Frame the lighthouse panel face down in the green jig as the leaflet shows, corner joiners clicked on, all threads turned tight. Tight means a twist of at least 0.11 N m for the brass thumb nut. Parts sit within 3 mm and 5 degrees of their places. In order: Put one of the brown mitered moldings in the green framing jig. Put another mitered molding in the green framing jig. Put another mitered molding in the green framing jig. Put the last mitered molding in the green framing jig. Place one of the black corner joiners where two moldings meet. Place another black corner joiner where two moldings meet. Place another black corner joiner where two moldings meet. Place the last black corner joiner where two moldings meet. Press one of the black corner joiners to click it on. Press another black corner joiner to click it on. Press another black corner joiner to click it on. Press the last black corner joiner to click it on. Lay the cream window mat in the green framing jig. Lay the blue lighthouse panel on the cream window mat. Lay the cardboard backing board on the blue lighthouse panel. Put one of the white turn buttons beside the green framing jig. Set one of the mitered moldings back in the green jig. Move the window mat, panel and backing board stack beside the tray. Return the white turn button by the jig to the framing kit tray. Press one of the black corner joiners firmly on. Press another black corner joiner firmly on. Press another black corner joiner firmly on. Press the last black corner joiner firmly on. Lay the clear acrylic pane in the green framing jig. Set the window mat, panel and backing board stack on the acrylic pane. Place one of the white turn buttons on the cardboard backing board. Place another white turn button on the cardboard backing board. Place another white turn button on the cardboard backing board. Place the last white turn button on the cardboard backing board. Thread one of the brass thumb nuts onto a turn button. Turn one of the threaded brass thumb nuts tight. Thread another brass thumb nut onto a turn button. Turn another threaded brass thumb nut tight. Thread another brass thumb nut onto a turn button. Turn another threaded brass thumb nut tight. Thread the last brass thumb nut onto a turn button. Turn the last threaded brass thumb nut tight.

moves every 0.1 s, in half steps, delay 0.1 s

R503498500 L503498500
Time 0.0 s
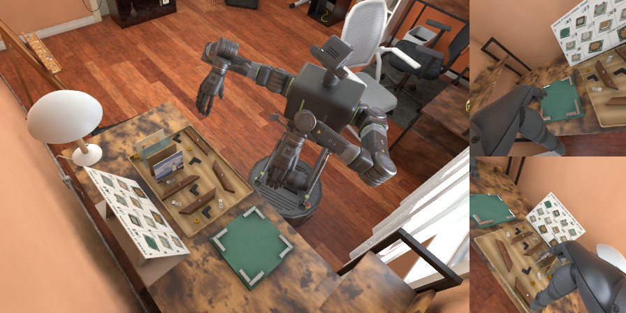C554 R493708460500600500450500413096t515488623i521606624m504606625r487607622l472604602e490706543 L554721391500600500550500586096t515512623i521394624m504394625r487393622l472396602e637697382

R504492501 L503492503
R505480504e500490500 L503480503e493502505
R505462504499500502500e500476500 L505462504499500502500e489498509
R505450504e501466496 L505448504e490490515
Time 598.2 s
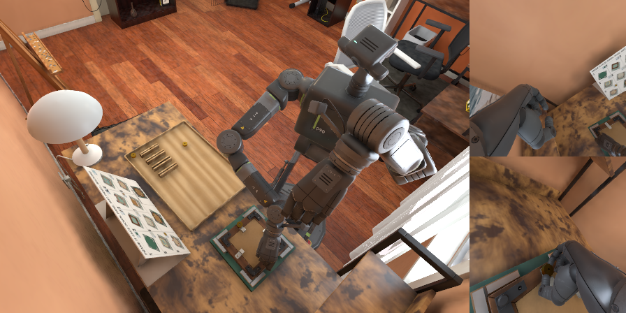C554 R552778328500600500476500403010t517529607i518563608m507544570r490540561l479539556e511713415 L541634312500600500575500566006t517468606i518438608m506457574r490459566l478461559e615636347

R502498501500506500500m500500497r500500497l500500498
R500498503500538500500
R500498503500568500500m500500497r500501497l500501498
R500498503500558500500
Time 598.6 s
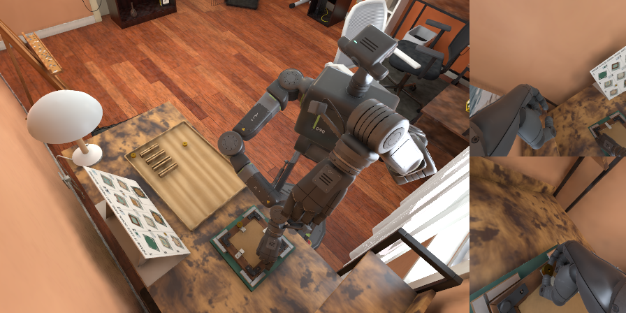C554 R553778329500600500454500411009t514529607i518563608m507544566r490540558l479539553e515716413 L541634312500600500575500566006t517468606i518438608m506457574r490459566l478461559e615636347

Rm500500497l500501498
hold
Rt507518490m500501498r500501499l500501499
hold
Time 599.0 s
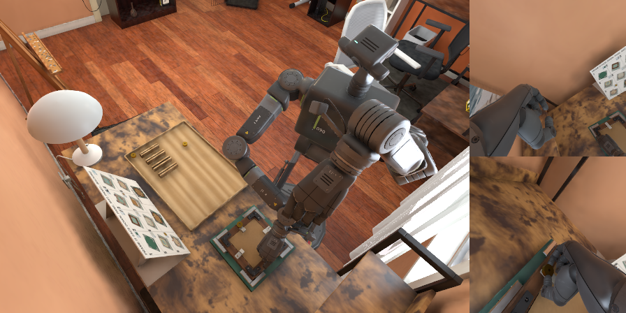C554 R553778329500600500445500416009t513529607i518563608m507544563r490541557l478541551e517717411 L541634312500600500575500566006t517468606i518438608m506457574r490459566l478461559e615636347

Rt504510496i502490496
Rt499500500i500499500m500499501r500499501l500499500
Rt500499500i500501500
Rt499498500i499502500
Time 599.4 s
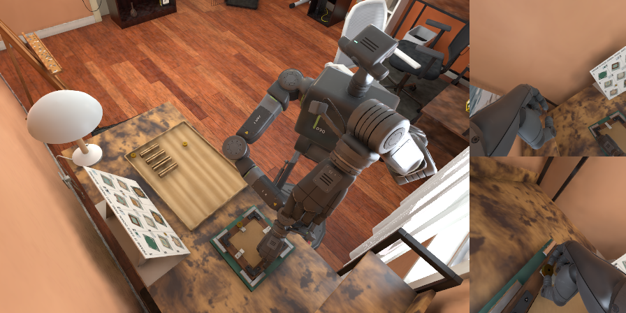C554 R552778329500600500445500417010t513528607i518564608m507544563r490541557l478540551e517717412 L541634312500600500575500566006t517468606i518438608m506457574r490459566l478461559e615636347

Rt500497500i500502500
Rt500497500i500503500
Rt501496500i499504500m500500504r500500502l501499502
Rt503498499m500500506r500501504l501499505
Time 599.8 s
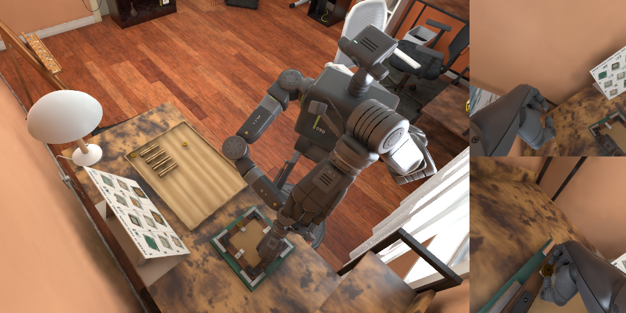C554 R552778329500600500445500417016t513525607i517568608m507544565r490540558l478540552e517717412 L541634312500600500575500566006t517468606i518438608m506457574r490459566l478461559e615636347

Ri500502499m500499507r500500504
Rt503501499m500500506
R502496501t502501500r500500502l500500502
R503490500m500501503r500500502e500490494
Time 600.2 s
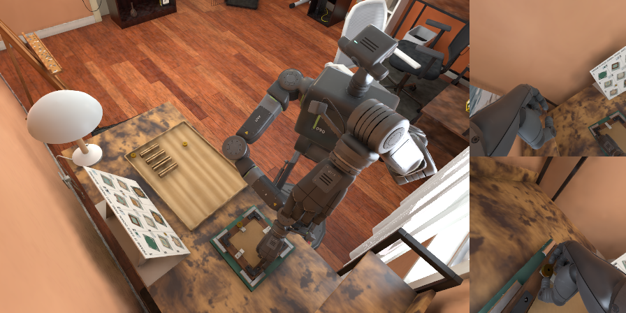C554 R552778329500600500445500417017t516524606i517570607m507543572r490541562l479539556e517717412 L541634312500600500575500566006t517468606i518438608m506457574r490459566l478461559e615636347

R501488498500480500500l500500502e485482502
R503492497500442500500r500500502e463474518
R500496500500434500500l500500502e461476524
R500496503498460499500r500500502
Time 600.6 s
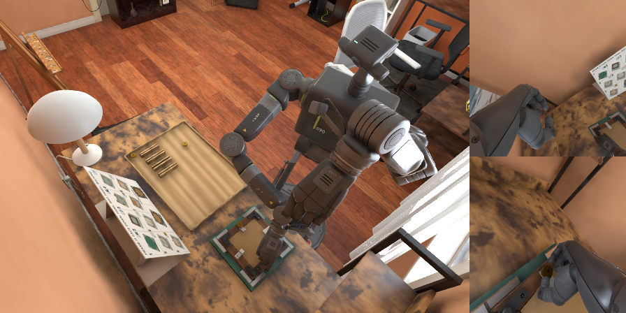C554 R553777328500600501466500406017t517525606i517570607m507544574r490541564l478539558e514714413 L541634312500600500575500566006t517468606i518438608m506457574r490459566l478461559e615636347

R500496503498486499500
hold
hold
hold
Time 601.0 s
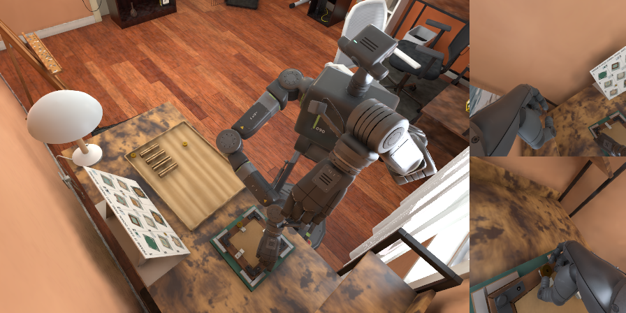C554 R552776328500600500476500403017t517525606i517570607m507544574r490541566l478539560e511712415 L541634312500600500575500566006t517468606i518438608m506457574r490459566l478461559e615636347

hold
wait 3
R500500503
hold
hold
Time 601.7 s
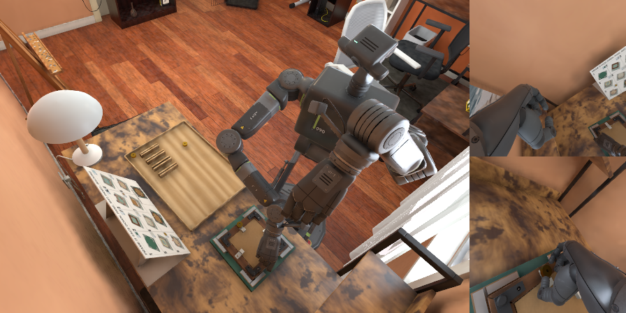C554 R552777328500600500476500403017t517525606i517570607m507544574r490541566l478539560e511713415 L541634312500600500575500566006t517468606i518438608m506457574r490459566l478461559e615636347

hold
R500502503
R500504503t500503500i500498500
R500504503t500505500i500495500
hold
Rt500501500i500495500
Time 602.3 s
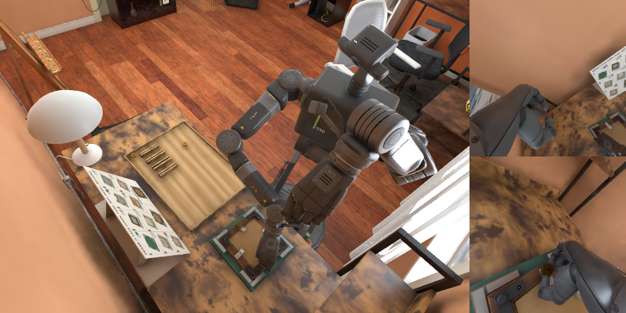C554 R552778329500600500476500403012t517528606i517566607m507544574r490541566l478539560e511713415 L541634312500600500575500566006t517468606i518438608m506457574r490459566l478461559e615636347

Rt500497500i501495500
Rt501504498i501495498m500500499r500500499l501500499
Rt501512495i502490494m500500497r500500497l501500497
Rt502518492i503485491
Rm500500497r500500497l501500497
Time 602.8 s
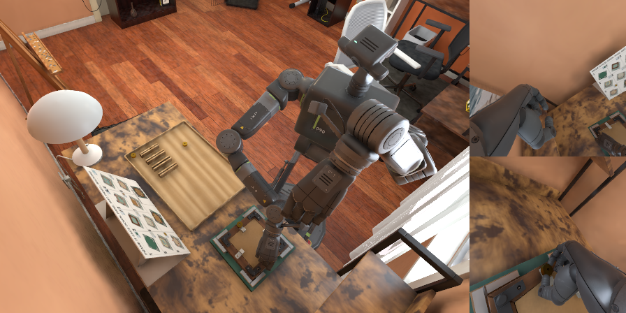C554 R552778329500600500476500403010t517528606i518563607m507544573r490541565l479539558e511713415 L541634312500600500575500566006t517468606i518438608m506457574r490459566l478461559e615636347

Rt502519492i503483491m500500497r499500497l501500497
Rm500500497
Rt501518491i502482490m500500497r500500497l500500498
R503498500500506500500m500500497l500500498
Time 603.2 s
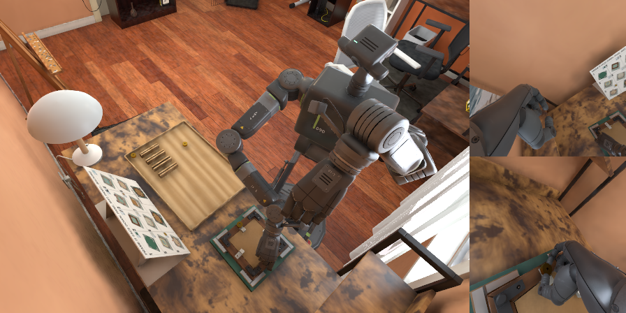C554 R552777329500600500476500403009t519529607i521564608m507544569r490540560l479539554e511713415 L541634312500600500575500566006t517468606i518438608m506457574r490459566l478461559e615636347

R502500501502538501500m500500497r500501497l500501498
R500500503502568501500
R502498504500556500500t503518491m500500497l500501499e534518476
R500498503500526500500t506518491r500501499l500501499
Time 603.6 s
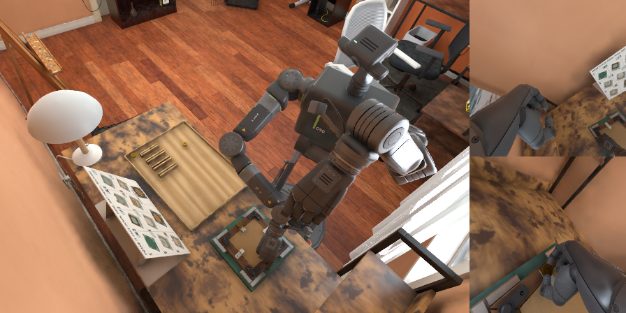C554 R552777329500600500450500414009t513530606i519564608m507544565r490541557l479540552e517717412 L541634312500600500575500566006t517468606i518438608m506457574r490459566l478461559e615636347

hold
hold
Rt508518491m500501499r499501499l500501499
Rt504509496i500490495m500501500r500501499l500501500
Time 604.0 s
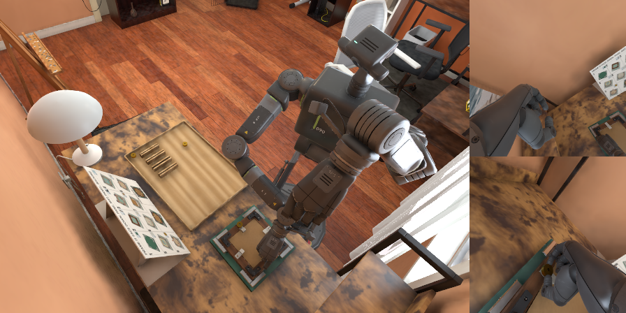C554 R552777329501600500445500416009t513530607i519564608m507544563r490542557l478541551e517717411 L541634312500600500575500566006t517468606i518438608m506457574r490459566l478461559e615636348

R499500502t499500500i500499500m500500501r500499500l500499500
Rt499499500i500501500m500499501r500499501l500499501
Rt500498500i501502500
Rt500497500i500503500
R502498501t500497501i500503500
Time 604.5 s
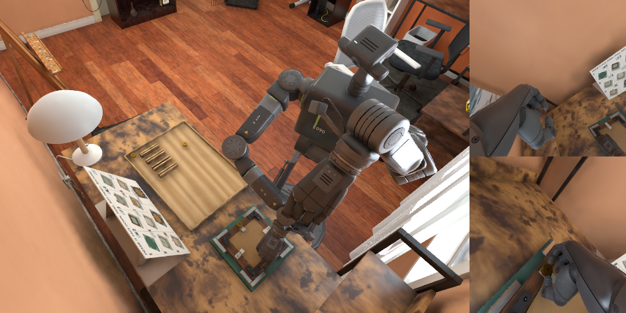C554 R552778329500600500445500417011t512528607i519565608m507544564r490541557l478541552e517717411 L541634312500600500575500566006t517468606i518438608m506457574r490459566l478461559e615636348

Rt501496500i499504500m500500504r500500502l501499502
Rt503498499m500500506r500499504l501499504
Rt504499499i499501499m500500506l500499503
Ri499500499m500500506l500500502
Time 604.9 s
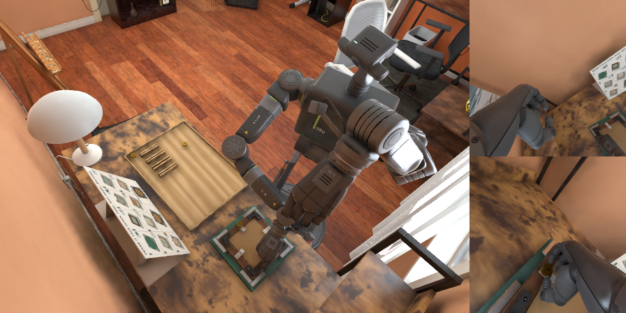C554 R552778329500600500445500417017t513524607i518569608m507544567r490541559l478540554e517717411 L541634312500600500575500566006t517468606i518438608m506457574r490459566l478461559e615636348

R502496501r500500502l500500502
R503492500t501500500i499500500
R503490500499480502500m499500501r500500502l501500502
R504492498499444502500r500500502
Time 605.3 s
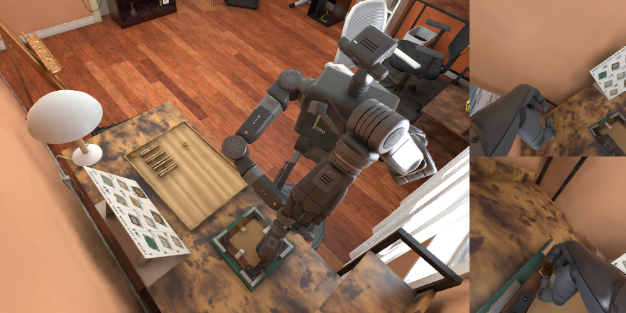C554 R552777329500600500445500417017t516524606i517569607m507544573r490541562l478539557e517717411 L541634312500600500575500566006t517468606i518438608m506457574r490459566l478461559e615636348

R500496500500434500500m500500501r500500502l500500502
R499496502500458500500r500500502l500500502
Rr500500502
hold
